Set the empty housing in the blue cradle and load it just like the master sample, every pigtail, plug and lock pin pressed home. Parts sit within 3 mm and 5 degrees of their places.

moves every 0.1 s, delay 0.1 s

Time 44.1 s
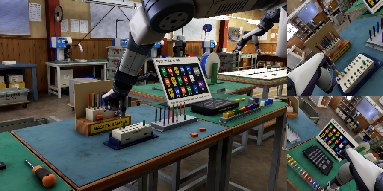C512 R636515594500600500419500559096t515488623i521606624m504606625r487607622l472604602e698406546 L478571479500600510548509413000t518462605i519447607m507455563r490457556l478458551e510482387

L499500499t502485492i503514491
L499499500t501495497i501505497
Lt500501500i500499500
Lt500504501i500497500
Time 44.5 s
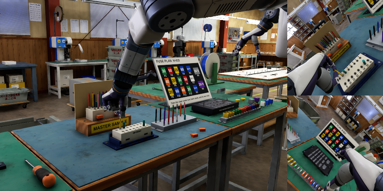C512 R635515594500600500419500559096t515488623i521606624m504606625r487607622l472604602e698406546 L478571479500600509548508413000t518463606i519447607m507455563r490457556l478458551e510482387

Lt500505501i499494500
Lt500507502i499491500m500501505r500502504l501502502
Lt500503500i499493500m500500506r500501503l501503503
Li499497501m500500506r500502507l501502505
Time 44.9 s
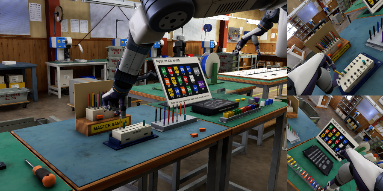C512 R636515594500600500419500559096t515488623i521606624m504606625r487607622l472604602e698406546 L478571479500600509548508413008t518469607i518438607m507456567r490459559l479460553e510482387

Lt500499499m499500506
Lr500500504
Lm500501504r500500502l500500502
Lm500500502r500500502
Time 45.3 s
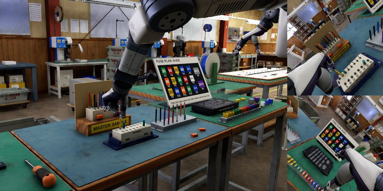C512 R636515594500600500419500559096t515488623i521606624m504606625r487607622l472604602e698406546 L478571479500600509548508413007t518468606i518438608m506456574r490460565l478461558e510482387

Ll500500502
Lm500500501r500500502
L500494500l501500502
L501482501
L510479508
L524487521
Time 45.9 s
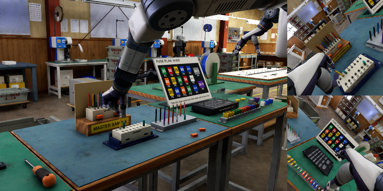C512 R635515594500600500419500559096t515488623i521606624m504606625r487607622l472604602e698406546 L478568479500600509548508413006t518468606i518438608m506457574r490459566l479461560e510481386

L537499531499500501500
L542505537e498519521
L544508539e498520526
L544509539
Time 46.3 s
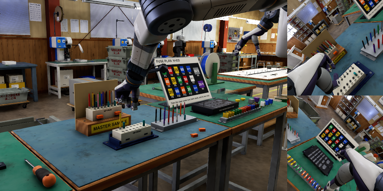C512 R636515594500600500419500559096t515488623i521606624m504606625r487607622l472604602e697406546 L492566492499600508548508413006t517468606i518438608m506457574r490459566l479461560e510486392

L544508538500500501500
L545508537
L545508538
L544508538500501501500
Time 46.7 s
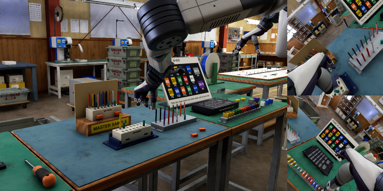C512 R636515594500600500419500559096t515488623i521606624m504606625r487607622l472604602e697406546 L509569506498600508548508413006t518468606i518438608m506457574r490459566l479461560e511496405

L545509539
L544509538500500501500
L545509538500500501500
L545508538
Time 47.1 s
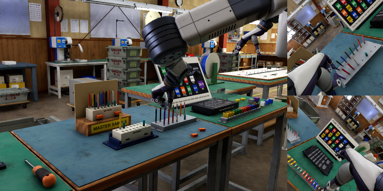C512 R636515594500600500419500559096t515488623i521606624m504606625r487607622l472604602e697406546 L527573522497600508548508412006t518468606i518438608m506457574r490459566l479461560e515504422

L544509538500500501500
L543512537
L535520530500500501500e522514538
L523530518e514500533
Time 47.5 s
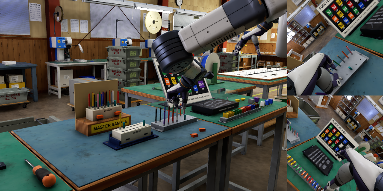C512 R636515594500600500419500559096t515488623i521606624m504606625r487607622l472604602e697406546 L544577536496600507547508412006t518468606i518438608m506457574r490459566l479461560e523511439

L510533508e505488528
L501526502e501483523
L499517500e500487515
hold
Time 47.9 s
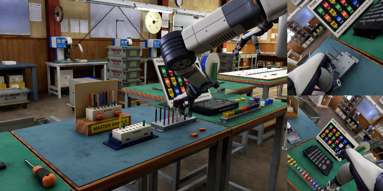C512 R636515594500600500419500559096t515488623i521606624m504606625r487607622l472604602e697406546 L548588540496600508547509412006t518468606i518438608m506457574r490459566l479461560e525506448

hold
hold
hold
hold
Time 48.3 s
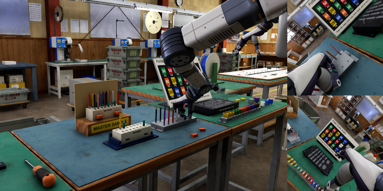C512 R636515594500600500419500559096t515488623i521606624m504606625r487607622l472604602e698406546 L548589540496600508547509412006t518468606i518438608m506457574r490459566l479461560e525506449

Lt500495500i501506499
hold
Li501505500
Li500505500
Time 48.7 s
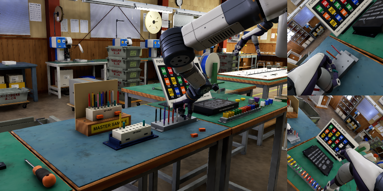C512 R636515594500600500419500559096t515488623i521606624m504606625r487607622l472604602e698406546 L548589540496600508547509412000t518464606i519442608m506457574r490459566l479461560e525506449

Lt500501499i500502499
Lt501495496i501507495m500500497r500500497l500500498
Lt502489493i503511492
Lt502487493i503511493m500500497r500500497l501500497
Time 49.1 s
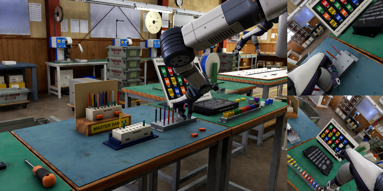C512 R636515594500600500419500559096t515488623i521606624m504606625r487607622l472604602e698406546 L548589540496600508547509412000t518465605i519445607m506457574r490459566l479461559e525506449

L500498500t502486493i503513493m500500497r500500497l501499497
L500491500m500500497r500500497
L500482501m500500497r500500497l500500498
L500469501t502485492i503513492m500500497r500500497l500500498
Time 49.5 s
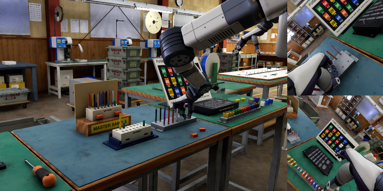C512 R636515594500600500419500559096t515488623i521606624m504606625r487607622l472604602e698406546 L548588540496600508547509412000t518464606i519445607m507456570r490459562l479460556e524505449

L499459499
L493454493500499500500m500500497r500499497l500499498
L486457486499497500500
L474471475499494500500t501486491m500500497r500499498l500499498
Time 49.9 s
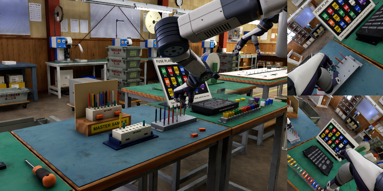C512 R636515594500600500419500559096t515488623i521606624m504606625r487607622l472604602e698406546 L546571538495600508548509413000t518464606i519445608m507456566r490459558l479460553e517494445

L465487466500491500500
L460499460500489499500m500499498r499499499l500499499
L459501459500489499500
L459502460500490500500
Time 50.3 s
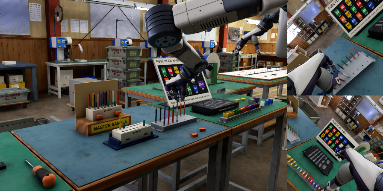C512 R636515594500600500419500559096t515488623i521606624m504606625r487607622l472604602e698406546 L533566525495600507559509419000t518464606i519445608m507456563r490458557l478459551e511491430

L459502460500490501500r500499499
L459502459499489500500
L460502459499489500500
L460502460500490500500
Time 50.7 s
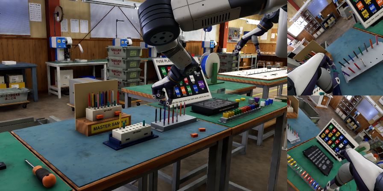C512 R636515594500600500419500559096t515488623i521606624m504606625r487607622l472604602e698406546 L517567509494600506570508429000t518464606i519445608m507455563r490457556l478459551e508488414

L459502459500490500500
L459502460500489500500
L460502461500489500500
L468508468500492500500e502495477
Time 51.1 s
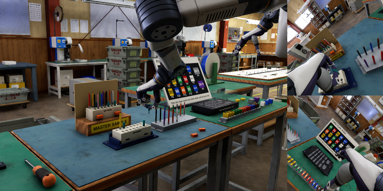C512 R636515594500600500419500559096t515488623i521606624m504606625r487607622l472604602e698406546 L503567495493600506578509438000t518464606i519445608m507455563r490457556l478459551e508487402

L477515476499494500500
L488518488
L495517496
L500511500
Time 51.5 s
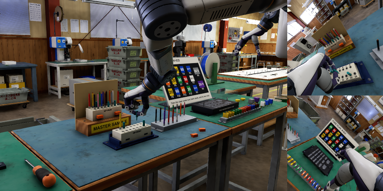C512 R636515594500600500419500559096t515488623i521606624m504606625r487607622l472604602e698406545 L493573485493600504583508445000t518464606i519445608m507455563r490457556l478459551e509487396

hold
hold
hold
L501504498502500498500
